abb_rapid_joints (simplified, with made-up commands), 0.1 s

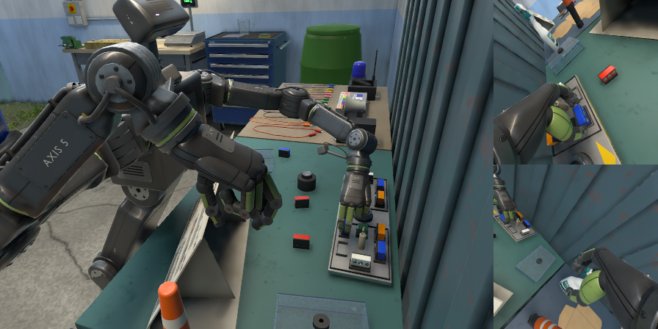R joints 108 82 -66 101 97 -94 7, 405 -418 382, 0 0 -100, 96 26 0, 35, tips 15 22 124, 24 72 125, 7 72 125, -10 40 66, -22 39 60. L joints 77 24 -87 67 112 -60 -58, 541 37 57, 0 -1 -100, 2 100 -1, 47, tips 15 -17 124, 24 -79 125, 7 -79 125, -10 -42 56, -22 -41 51. Torso joints 464. Base. Camera 543 -759 660, -30 83 -48, 95 31 -5
T_ROB_R: MoveAbsJ [108.3,82.1,-65.9,101.3,97.3,-93.6,6.9], v10, fine, tool0;
T_ROB_R: g_MoveTo 35.1;
T_ROB_R: Set_thumb [14.7,21.6,124.1];
T_ROB_R: Set_index [24.0,71.6,125.0];
T_ROB_R: Set_middle [6.5,71.9,124.9];
T_ROB_R: Set_ring [-10.1,40.4,66.1];
T_ROB_R: Set_little [-21.6,38.9,59.5];
T_ROB_L: MoveAbsJ [77.0,23.9,-87.2,66.8,111.5,-59.9,-58.1], v10, fine, tool0;
T_ROB_L: g_MoveTo 47.4;
T_ROB_L: Set_thumb [14.6,-16.7,124.2];
T_ROB_L: Set_index [23.7,-79.2,125.4];
T_ROB_L: Set_middle [6.7,-79.2,125.1];
T_ROB_L: Set_ring [-10.5,-42.5,55.9];
T_ROB_L: Set_little [-21.9,-41.2,50.7];
Set_torso [463.7];
Set_base [0.0,0.0,0.0];

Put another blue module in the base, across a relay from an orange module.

T_ROB_R: MoveAbsJ [108.3,82.2,-65.9,101.3,97.3,-93.6,6.9], v10, fine, tool0;
T_ROB_R: g_MoveTo 35.7;
T_ROB_R: Set_thumb [14.9,20.7,124.2];
T_ROB_R: Set_index [23.9,71.2,124.9];
T_ROB_R: Set_middle [6.5,71.8,124.9];
T_ROB_R: Set_ring [-10.1,40.7,65.9];
T_ROB_R: Set_little [-21.4,38.8,59.6];
T_ROB_L: MoveAbsJ [78.7,24.3,-88.3,67.8,112.8,-59.9,-57.3], v80, fine, tool0;
T_ROB_L: g_MoveTo 57.7;
T_ROB_L: Set_thumb [14.7,-10.0,124.2];
T_ROB_L: Set_index [23.7,-83.9,125.3];
T_ROB_L: Set_middle [6.6,-83.9,125.1];
T_ROB_L: Set_ring [-10.5,-40.9,61.6];
T_ROB_L: Set_little [-21.4,-39.7,55.4];
Set_base [0.0,0.1,0.0];
